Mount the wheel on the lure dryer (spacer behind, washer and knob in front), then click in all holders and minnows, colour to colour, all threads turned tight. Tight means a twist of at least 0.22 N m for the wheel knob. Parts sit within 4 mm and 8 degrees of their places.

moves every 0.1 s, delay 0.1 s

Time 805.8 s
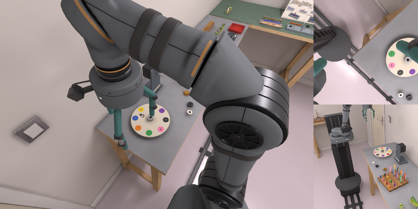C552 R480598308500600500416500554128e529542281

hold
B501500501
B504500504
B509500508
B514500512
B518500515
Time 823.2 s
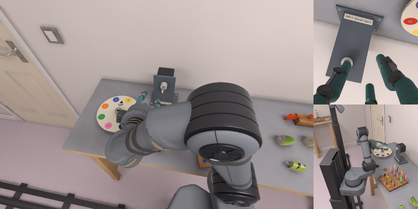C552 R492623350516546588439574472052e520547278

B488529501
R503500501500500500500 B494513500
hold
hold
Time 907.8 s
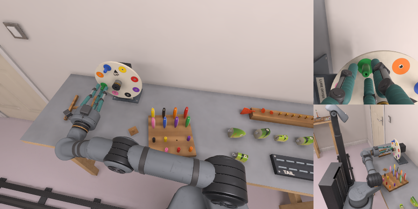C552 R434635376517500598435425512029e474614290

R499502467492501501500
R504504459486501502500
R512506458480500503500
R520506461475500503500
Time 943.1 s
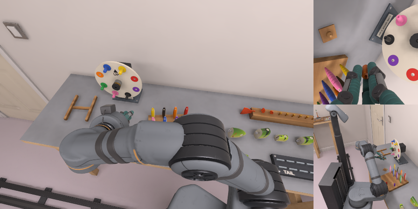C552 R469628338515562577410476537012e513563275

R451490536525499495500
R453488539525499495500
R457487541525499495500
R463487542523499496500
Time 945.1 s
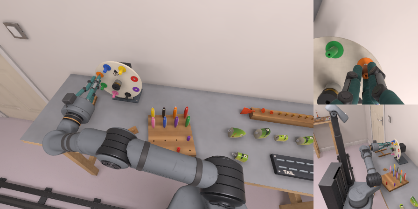C552 R434618376518500598407469517012e474598289

R501501509
hold
hold
R502501510
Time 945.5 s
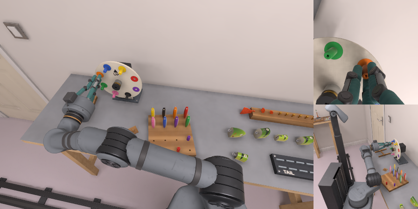C552 R434618378518500598407469517012e474599290

R504501514
R505501517
R506501519
R506502520
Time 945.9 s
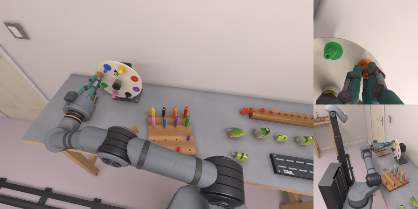C552 R434618379518500598407469517012e474599292

R506502518
R503501510
R502501506
R501501501
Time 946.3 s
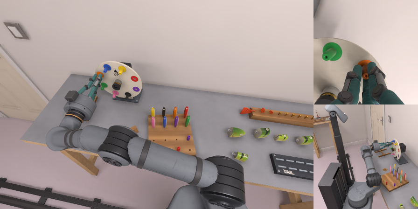C552 R434618380517500598406469516012e475599292

R500501498
R500500497
hold
hold
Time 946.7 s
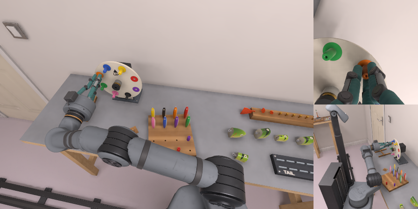C552 R434618378517500598406469516012e475599290

R500500497500500500516
hold
hold
hold
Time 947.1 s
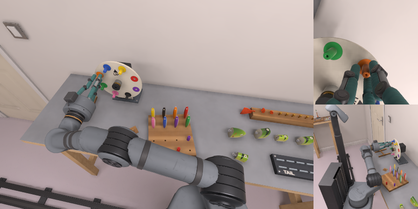C552 R434618378517499599406469516024e475599290

hold
hold
R499500496
R498500490
R500502477498500500500
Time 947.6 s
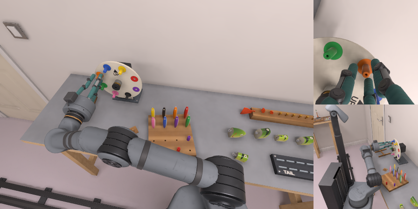C552 R434618377517500598406469516029e475598290

R507504464493501501500
R517506455487501503500
R529509452480500504500
R539511453475501504500
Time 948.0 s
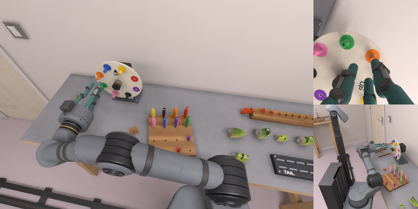C552 R437620363517510598407469519029e479591282

R546511457473501504500
R549512462473501505500
R553512467472502505500
R555512471472502504500
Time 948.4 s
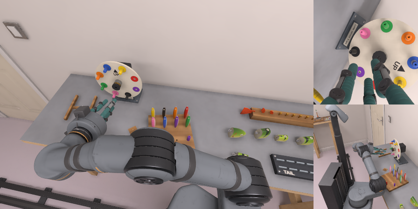C552 R455625344514546588409472529029e500572276

R556513474472501504500
R557514476472501505500
R558515477472501505500
R557517478473501504500
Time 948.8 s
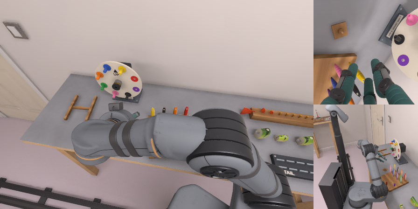C552 R479630332511577563411480540029e527556276

R556518477473501504500
R555519476472501505500
R553521476472501505500
R547520477476500504500
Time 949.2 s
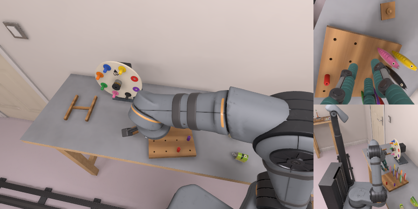C552 R504638322505596529412491546029e550548276

R539518480482500503500
R529515484488501502500
R518511490494501501500
R509507496498500500500
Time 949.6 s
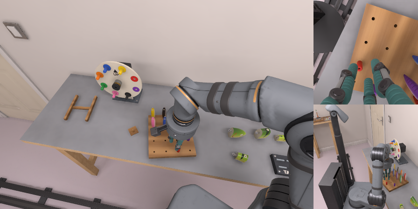C552 R521646313500600502412499547029e561547277

R503503498
hold
hold
R500505500
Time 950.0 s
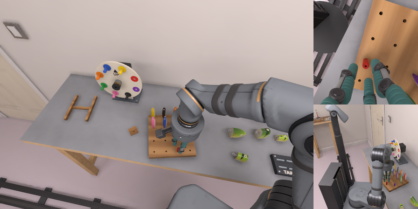C552 R523648312500600500412500547029e562547276

R500511500500500499493
R500517500
R500520500
R500515500
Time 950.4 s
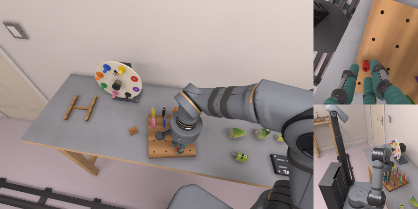C552 R523652312501600500412501547022e560548278

R500509500500500501478
R500504500
R500502500
hold
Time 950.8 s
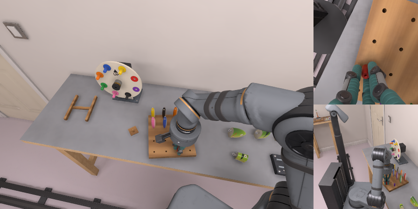C552 R523657312500600500412500547014e559550279

hold
R500495500
R499488501
R497482503501500499500
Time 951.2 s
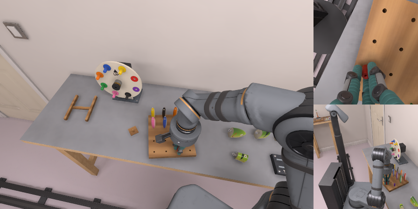C552 R523656312500600500412500547013e559549279

R493478507504500499500
R487475514512500497500
R481472520519500496500
R476470524524500495500
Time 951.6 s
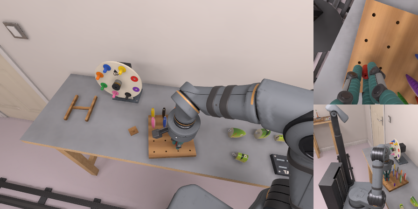C552 R520647315502600508412498547012e560547276

R474471525526500495500
R472471525527500496500
R471472525528500496500
R469474525528500495500
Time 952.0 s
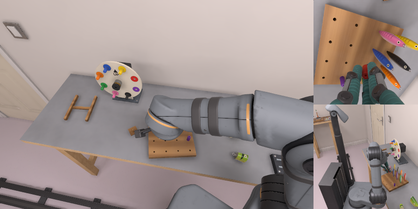C552 R509634326508590543411487545012e554546272

R466477526528499495500
R465481528528499495500
R466485529528500495500
R466488531528500495500
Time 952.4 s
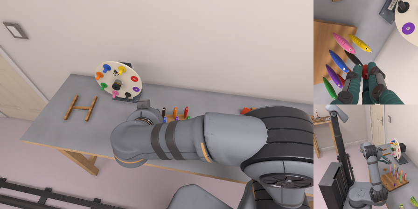C552 R495624337514565575410476537012e538552271

R467491533528499495500
R470494534527499495500
R473496534526499495500
R478498533523499495500
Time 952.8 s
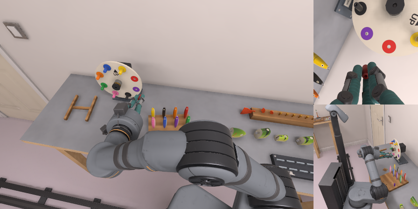C552 R481619351518529594408470526012e518566274

R483499530519499496500
R491500523512499498500
R496500516505500499500
R500500509502500499500
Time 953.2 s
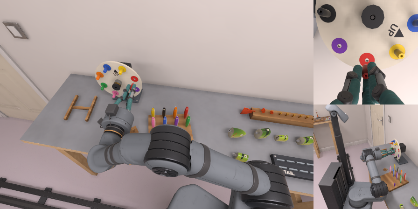C552 R474618363518501598407468517013e506580281

hold
hold
hold
R501501502
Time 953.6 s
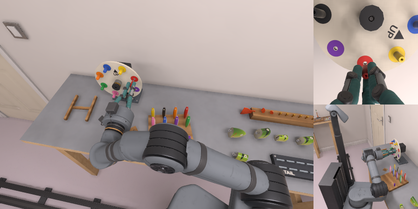C552 R473618366518499598407469517012e505582283

R501501504499500500500
R501501505
R501501505
R501501506
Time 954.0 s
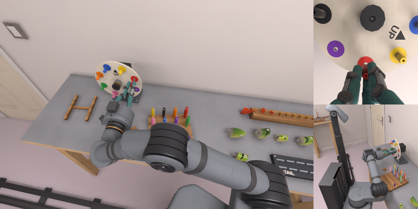C552 R474618367518500598407469517012e505582283

R502500507
R502500508
R502500510
R502501508
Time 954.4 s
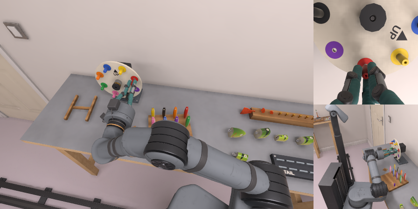C552 R474618370518500598406469517012e506582285

hold
hold
R502501509
R504501513
R505502516
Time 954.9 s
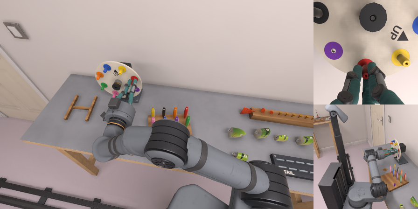C552 R474618371518500598407469517012e506582286

R505502518
R505502515
hold
R503502511
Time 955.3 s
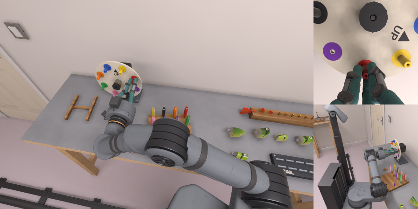C552 R474618373517500598406469517012e506582288

R502501506
R501501501
R500501498
R500501497
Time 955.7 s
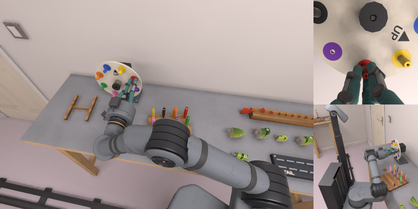C552 R474618371517500598406469517012e506582286

hold
hold
R500501497500500500516
hold
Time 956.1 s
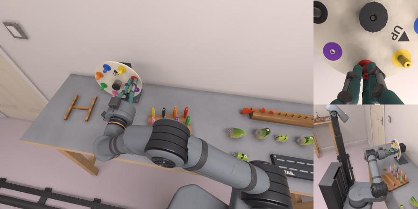C552 R474618371518500598407469517013e506582286

hold
hold
hold
hold
R499500496
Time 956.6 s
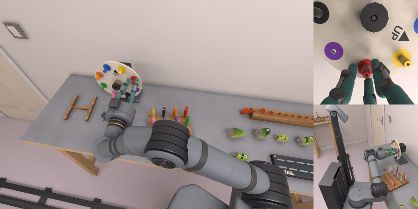C552 R474618371517500598406469517029e506582285

R498500490
R498501479497500500500
R500503467492501501500
R506505460486501503500
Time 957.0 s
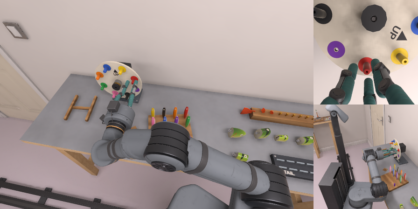C552 R474619366517502598406469517029e506581282

R515508460480500504500
R525509464475500504500
R533508468474501504500
R537507472474501504500
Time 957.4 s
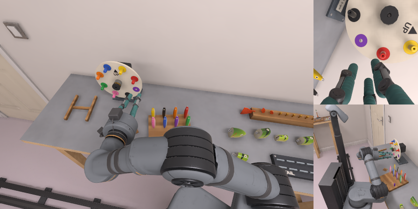C552 R479622349516529594408470525029e516567274

R540506476473501504500
R543506480473501505500
R544506483473501505500
R544508485473501504500
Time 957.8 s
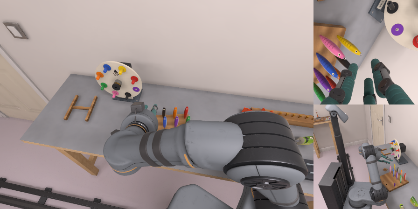C552 R496624338513563576410476536029e538552271

R543512487474501504500
R543516488474501504500
R541519488474501504500
R538522489474501505500
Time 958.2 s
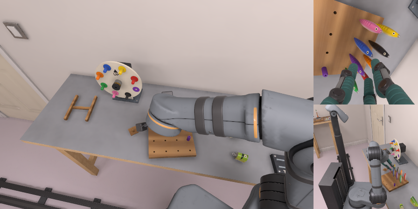C552 R515629332509588547411486544029e558545272

R535526489474500505500
R529527490477500504500
R523526491482500503500
R517521493488500502500
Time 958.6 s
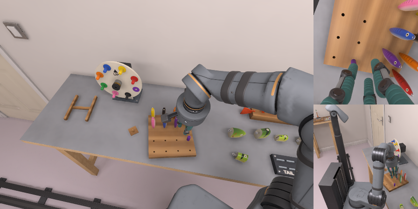C552 R530640327502599512412497547029e565545278

R511515495494500501500
R506509497
R502504499
R500501500500500500500
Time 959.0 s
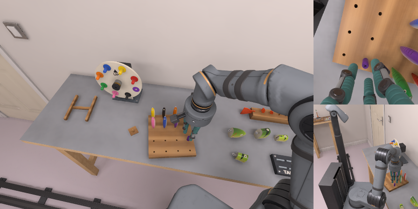C552 R535647325500600500412500548029e566547282

hold
R500500500
R500503500
R500508500
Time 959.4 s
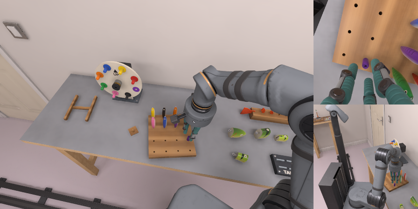C552 R536647325500600500412500548029e566547282

R500514500500500500493
R500519500
R500518500
R500513499
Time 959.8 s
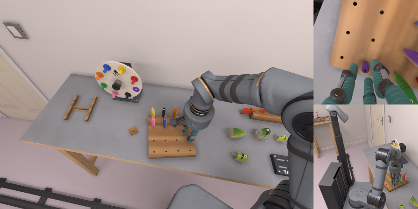C552 R536653325500600500412500548024e564549284

R500507500500500500478
R500503500
hold
hold
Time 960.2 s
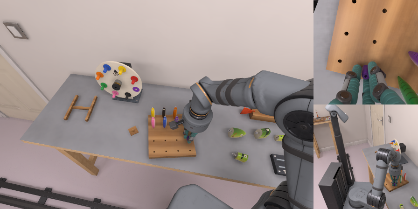C552 R536657325500600500412500548014e563550285

R500495500
R500489500
R498483500
R495479499502500500500
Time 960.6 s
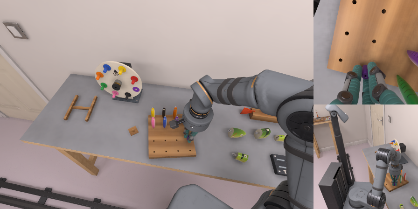C552 R536655325500600500412500548013e564549284

R487474499508500499500
R479470498514500497500
R471468499520500495500
R466469501523500495500
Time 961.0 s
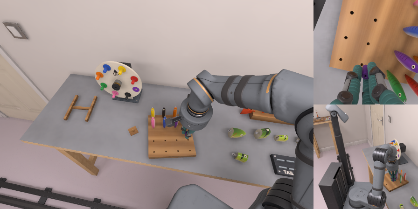C552 R530644324502599512412496548012e565545277

R462472504524500495500
R460476508524500496500
R457481512525500496500
R456486514525500496500
